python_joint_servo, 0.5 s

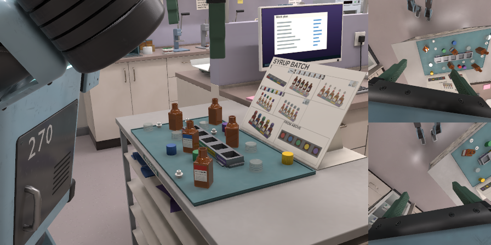R joints 126 18 -73 84 -69 115 -106, 425 -75 400, 0 0 -100, 0 100 0, 110. L joints 0 142 51 107 -37 93 -125, 327 215 438, 5 2 -100, -8 100 1, 110. Torso joints 494. Base. Camera 425 -631 457, -10 95 -31, 100 9 -5
right.servo_j([2.196, 0.320, -1.274, 1.465, -1.207, 2.007, -1.858])
right.gripper.move(0.110)
left.servo_j([-0.007, 2.487, 0.886, 1.876, -0.645, 1.615, -2.183])
left.gripper.move(0.110)
torso.move(0.494)
base.move(0.000, 0.000, 0.000)

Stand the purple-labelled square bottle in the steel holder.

right.servo_j([2.201, 0.320, -1.272, 1.465, -1.206, 2.009, -1.855])
left.servo_j([0.186, 2.422, 0.646, 1.852, -0.738, 1.632, -2.202])
